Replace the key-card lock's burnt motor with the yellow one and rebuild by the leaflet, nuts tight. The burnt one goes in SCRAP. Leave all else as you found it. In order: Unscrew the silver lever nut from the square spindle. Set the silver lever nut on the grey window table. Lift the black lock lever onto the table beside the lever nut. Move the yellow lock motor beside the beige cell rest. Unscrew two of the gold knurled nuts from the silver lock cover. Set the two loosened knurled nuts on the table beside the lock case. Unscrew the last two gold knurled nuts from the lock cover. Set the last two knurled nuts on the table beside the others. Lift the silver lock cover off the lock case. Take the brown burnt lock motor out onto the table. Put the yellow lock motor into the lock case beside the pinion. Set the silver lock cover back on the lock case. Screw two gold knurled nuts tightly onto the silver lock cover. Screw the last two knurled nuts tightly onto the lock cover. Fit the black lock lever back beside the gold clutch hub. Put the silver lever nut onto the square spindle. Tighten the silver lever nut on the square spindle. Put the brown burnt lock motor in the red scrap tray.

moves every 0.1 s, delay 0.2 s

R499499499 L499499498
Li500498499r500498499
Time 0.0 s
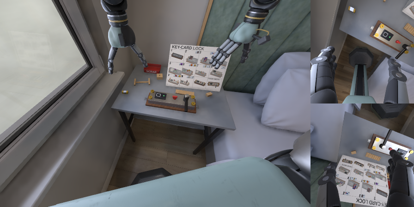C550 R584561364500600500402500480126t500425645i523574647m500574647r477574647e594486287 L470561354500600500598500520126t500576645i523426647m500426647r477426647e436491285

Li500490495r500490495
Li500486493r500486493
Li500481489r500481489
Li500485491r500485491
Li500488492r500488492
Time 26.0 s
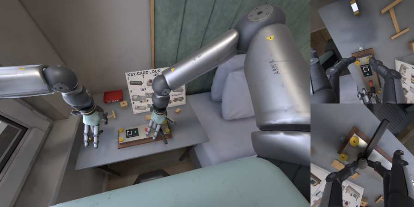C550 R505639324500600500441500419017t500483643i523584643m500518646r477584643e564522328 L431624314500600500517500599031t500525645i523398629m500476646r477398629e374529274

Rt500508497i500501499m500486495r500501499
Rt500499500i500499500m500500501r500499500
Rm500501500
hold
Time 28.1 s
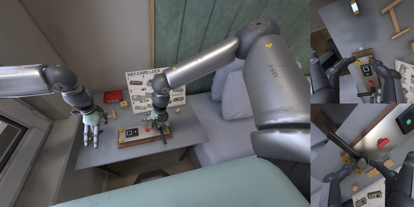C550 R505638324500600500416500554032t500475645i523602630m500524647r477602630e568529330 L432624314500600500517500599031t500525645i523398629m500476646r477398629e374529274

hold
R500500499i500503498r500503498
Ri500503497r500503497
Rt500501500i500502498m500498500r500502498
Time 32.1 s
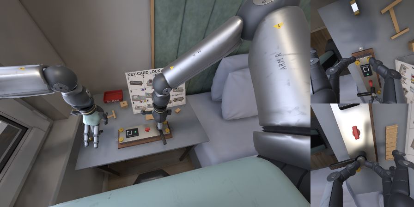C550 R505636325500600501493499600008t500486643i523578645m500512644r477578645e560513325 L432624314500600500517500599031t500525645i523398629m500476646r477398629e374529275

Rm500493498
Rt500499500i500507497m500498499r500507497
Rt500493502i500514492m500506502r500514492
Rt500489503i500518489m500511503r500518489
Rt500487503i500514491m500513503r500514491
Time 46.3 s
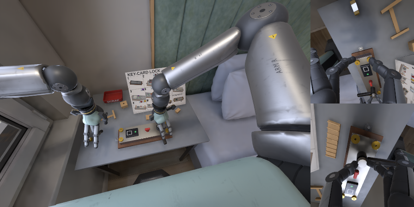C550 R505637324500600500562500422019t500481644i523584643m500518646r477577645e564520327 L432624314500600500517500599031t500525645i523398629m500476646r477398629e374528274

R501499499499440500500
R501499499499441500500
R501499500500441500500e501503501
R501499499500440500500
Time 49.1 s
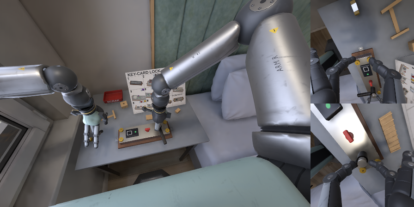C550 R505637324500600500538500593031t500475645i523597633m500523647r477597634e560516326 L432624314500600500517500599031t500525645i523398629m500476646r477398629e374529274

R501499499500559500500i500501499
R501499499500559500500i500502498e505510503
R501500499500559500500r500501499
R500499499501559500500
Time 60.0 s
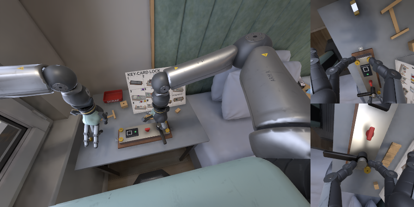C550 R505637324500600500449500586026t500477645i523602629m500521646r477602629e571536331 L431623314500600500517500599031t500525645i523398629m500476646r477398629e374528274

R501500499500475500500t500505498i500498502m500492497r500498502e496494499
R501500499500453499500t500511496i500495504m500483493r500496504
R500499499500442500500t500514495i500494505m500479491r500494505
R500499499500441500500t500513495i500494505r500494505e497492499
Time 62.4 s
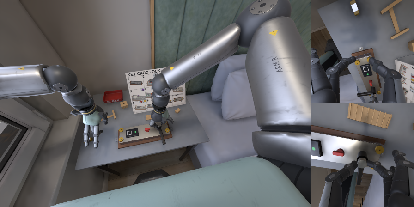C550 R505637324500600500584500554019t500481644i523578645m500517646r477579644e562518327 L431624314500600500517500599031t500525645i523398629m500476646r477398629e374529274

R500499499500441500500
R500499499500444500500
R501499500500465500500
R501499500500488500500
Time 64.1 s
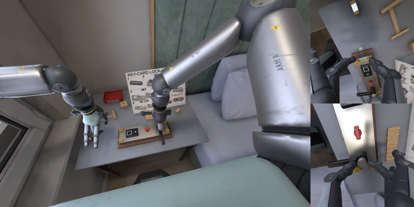C550 R505637324500600500492500600027t500476645i523578645m500521646r477579644e559514325 L431624314500600500517500599031t500525645i523398629m500476646r477398629e374529274

R501499499500521500500t500499500i500516490r500514492
R501499499500540500500i500513491r500512492
R500499499500548500500i500509493r500510492e505508503
R501499499501550500500i500506495r500507494
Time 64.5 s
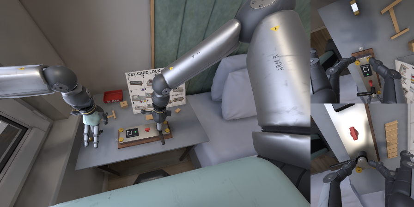C550 R505637324500600500513500599030t500475645i523594636m500523646r477594636e560515325 L431624314500600500517500599031t500525645i523398629m500476646r477398629e374529274

R501499499501550500500
R501499499500550501500i500503497
R501499499500550501500r500501499e505508503
R500499499501550500500
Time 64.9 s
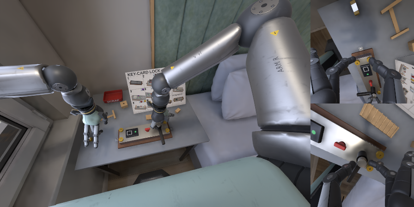C550 R505637324500600500578500563031t500475645i523600631m500523646r477602630e563518327 L431623314500600500517500599031t500525645i523398629m500476646r477398629e374528274

R500500499500549500500
R500500499500549500500
R501499500501550500500e503507502
R501499499501547500500
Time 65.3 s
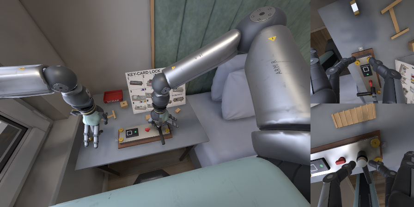C550 R505637324500600500600500492031t500475645i523600631m500523646r477602629e565522328 L431624314500600500517500599031t500525645i523398629m500476646r477398629e374529274

R501498499500529500500
R501499499500510500500
hold
hold
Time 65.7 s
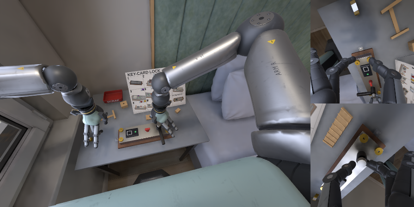C550 R505636324500600500582500442031t500475645i523600631m500523646r477602629e567525329 L431624314500600500517500599031t500525645i523398629m500476646r477398629e374529274

Rt500501501i500502498m500500501
Rt500504501m500496501
Rt500505500
Rt500506500i500503497m500495500
Rt500503499i500503497m500496499
Rt500508497i500501499m500489496r500497503
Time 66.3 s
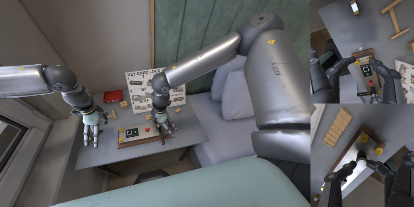C550 R505637324500600500581500442026t500477645i523599632m500521647r477602629e567525329 L431624314500600500517500599031t500525645i523398629m500476646r477398629e374529274

Rt500512495i500499501m500481492r500495505
Rt500515494i500496503m500478490r500494505
Ri500494504m500479491r500494505
Ri500494504r500494505
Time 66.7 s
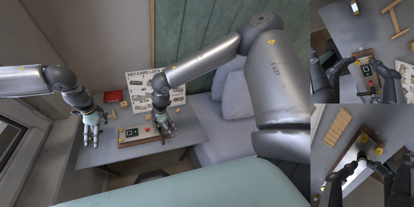C550 R505637324500600500581500442020t500481644i523598633m500518646r477600631e567525329 L431624314500600500517500599031t500525645i523398629m500476646r477398629e374529274

Ri500493504r500493505
Ri500493504
R501499499500497500500i500493504
R501499499500479500500i500493504
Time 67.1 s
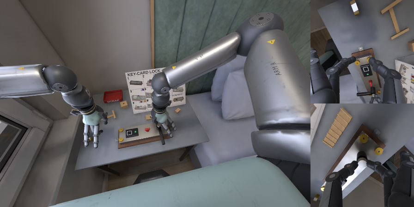C550 R505637324500600500581500442019t500481644i523591638m500518646r477593637e567525329 L431624314500600500517500599031t500525645i523398629m500476646r477398629e374529274

R500499499500460500500i500493504
R500499499500451500500e495492498
R501499499500449500500
R501499499500450500500e494490497
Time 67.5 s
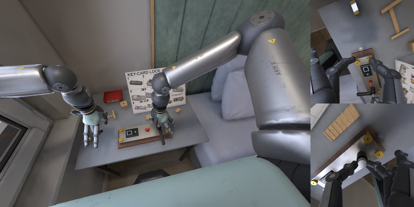C550 R505637324500600500595500469019t500481644i523582643m500518646r477585642e566524329 L431624314500600500517500599031t500525645i523398629m500476646r477398629e374529274

R501500499499450500500
R500499499500450500500i500498500r500503498
R501499499500450500500
R500499499500451500500e492491496
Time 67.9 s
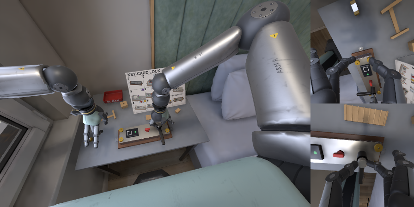C550 R505637324500600500590500543019t500481644i523579645m500518646r477585642e564520327 L431624314500600500517500599031t500525645i523398629m500476646r477398629e374529274

R501499499500449500500
R501499499500449500500
R501499500500453499500
R500498500500471499500
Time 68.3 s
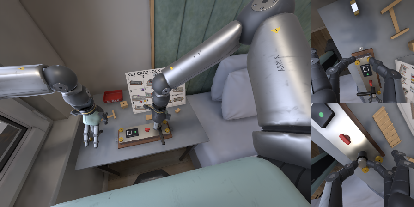C550 R505637324500600500536500593019t500481644i523577645m500518646r477585643e561516326 L431624314500600500517500599031t500525645i523398629m500476646r477398629e374529274

R500497500500490500500
R501497499
hold
hold
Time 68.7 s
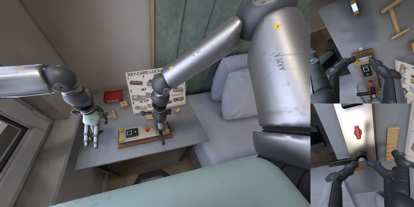C550 R505636324500600500491500600019t500481644i523577645m500518646r477585643e560514325 L431624314500600500517500599031t500525645i523398629m500476646r477398629e374529274

hold
R504491500
R512483501500502500500
R529486503500511500500
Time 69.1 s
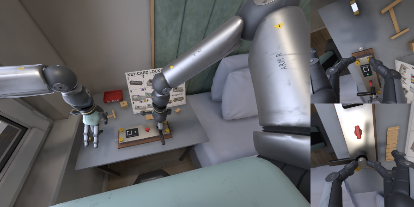C550 R505635324500600500491500600019t500481644i523577645m500518646r477585643e560513325 L431624314500600500517500599031t500525645i523398629m500476646r477398629e374529274

R545494505500522500500e552510496
R554499508500535500500e569529497
R557500508500545500500e573538491
R558501507500549500500e568538483
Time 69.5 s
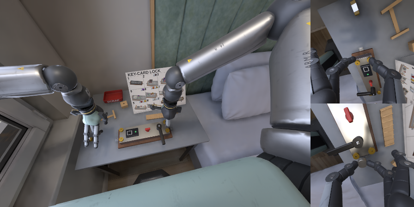C550 R519631326500600500515500599019t500481644i523577645m500518646r477585643e575512322 L432624314500600500517500599031t500525645i523398629m500476646r477398629e374529274

R556503506501550499500
R548515505501549499500
R538530505500547499500
R522541502500536499500e515537498
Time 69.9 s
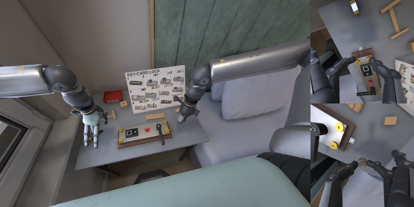C550 R543633330499600500578500563019t500481644i523577645m500518646r477585642e604527315 L431624314500600500517500599031t500525645i523398629m500476646r477398629e374529274

R509545500501525500500e507542503
R502538499501513500500e499531506
R500527499e495519506
R499518499e496514504
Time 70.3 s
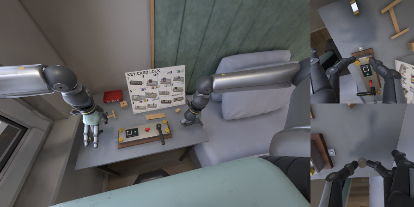C550 R551651331500600500598500519019t500481644i523577645m500518646r477585642e613542312 L431624314500600500517500599031t500525645i523398629m500476646r477398629e374529274

R499512498e498513502
R499507499e498509502
R500505499e499507501
Re500504500
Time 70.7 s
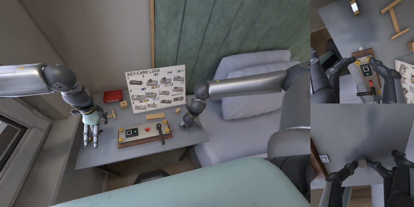C550 R551658331500600500598500518019t500481644i523577645m500518646r477585642e612549313 L431623314500600500517500599031t500525645i523398629m500476646r477398629e374528274

R500500499
hold
hold
Rt500511496m500484494
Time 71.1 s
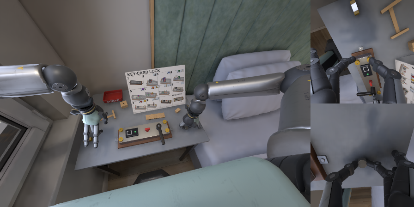C550 R551659331500600500598500518019t500481644i523577645m500518646r477585642e612551313 L431623314500600500517500599031t500525645i523398629m500476646r477398629e374528274

Rt500504499m500494499r500501499
Rt500499500m500501500r500501500
Rr500501500
Rt500499500
Rt500499500m500500499
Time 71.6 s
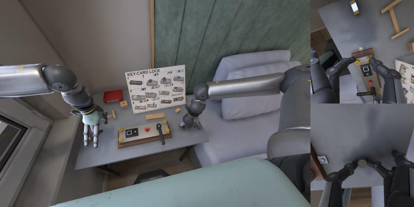C550 R551659331500600500598500518021t500480645i523577645m500519646r477584643e612551313 L431623314500600500517500599031t500525645i523398629m500476646r477398629e374528274

Rt500497500i500503499m500503500r500502498
Rt500496500
Ri500504498r500505497
Ri500512493r500509494
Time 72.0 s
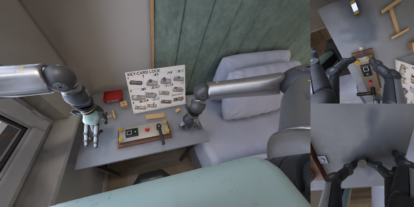C550 R551659331500600500598500518025t500478645i523578645m500520646r477584643e612551313 L431623314500600500517500599031t500525645i523398629m500476646r477398629e374528274

R500498499i500517490m500501500r500514490
R500494499t500499500i500515490r500510493
R500489499i500511492m500501500r500508494
R500491499i500507495r500510492
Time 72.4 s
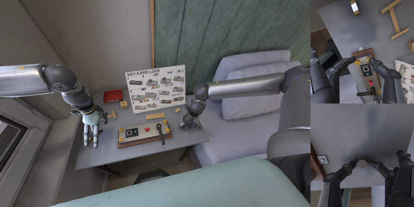C550 R551659331500600500598500518030t500475645i523590638m500522646r477589640e612550313 L431623314500600500517500599031t500525645i523398629m500476646r477398629e374528274

Rr500507494
Ri500502498r500506494
hold
Rr500504496
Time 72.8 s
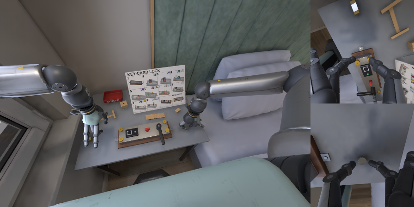C550 R551656331500600500598500518031t500475645i523602630m500523646r477599632e613549313 L431623314500600500517500599031t500525645i523398629m500476646r477398629e374528274

Rr500504496
R500494499t500501500m500498500r500504497
R500483500t500506499i500497502m500491498r500502498
R499470500t500502500i500500501m500498500r500503497
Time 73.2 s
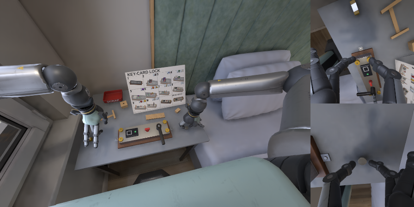C550 R551656331500600500598500518031t500475645i523602629m500523646r477599632e613549313 L431623314500600500517500599031t500525645i523398629m500476646r477398629e374528274

R498459499t500499500i500501499m500502501
R490456496
R477460493e484472510
R463471490e470468520
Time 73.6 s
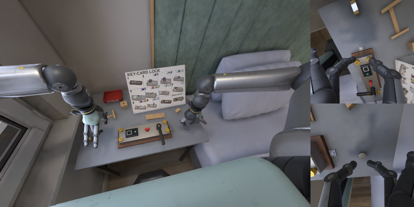C550 R551644331499600501598500518025t500477644i523602630m500520646r477602630e615544310 L431623314500600500517500599031t500525645i523398629m500476646r477398629e374528274

R454485487m500501500
R448495485
R447499484
R450500485
